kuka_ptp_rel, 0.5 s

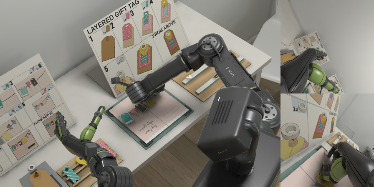R joints 94 38 -116 93 -122 103 -36, 519 -342 9, 10 -22 -97, 6 -97 22, 14, tips 17 26 106, 18 66 108, 6 44 68, -10 41 60, -21 40 54. L joints 75 43 -19 138 56 -92 149, 417 130 456, 52 -86 5, -83 -48 27, 96, tips 15 12 123, 21 -106 124, 4 -106 125, -13 -107 122, -28 -104 102. Torso joints 331. Base. Camera -157 639 1389, 39 -52 -76, -84 -55 -5

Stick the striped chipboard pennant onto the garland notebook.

R: GRIP(12.6)
R: SET_thumb({thumb_x -1.1, thumb_y 1.2, thumb_z -0.9})
